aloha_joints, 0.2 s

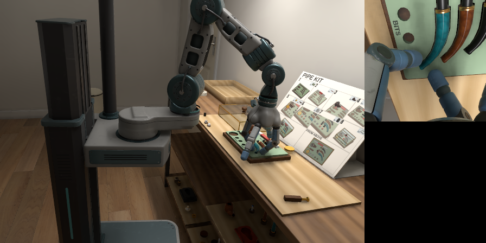R joints -8 29 3 132 2 46 19, 474 -85 49, -3 -2 -100, 74 -67 -1, 18, tips 0 -19 157, 121 0 141, 0 18 156, -120 0 142. Torso joints 497. Base. Camera 99 -904 474, 12 92 -37, 99 -10 6
[-0.137, 0.508, 0.056, 2.305, 0.041, 0.803, 0.332, 0.11, 0.000, -0.019, 0.157, 0.121, 0.000, 0.141, 0.000, 0.018, 0.156, -0.120, 0.000, 0.142, 0.497, 0.000, 0.000, 0.000]

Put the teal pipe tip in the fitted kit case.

[-0.138, 0.508, 0.058, 2.305, 0.041, 0.802, 0.332, 0.11, 0.000, -0.018, 0.156, 0.122, 0.000, 0.140, 0.000, 0.017, 0.156, -0.122, 0.000, 0.140, 0.497, 0.000, 0.000, 0.000]
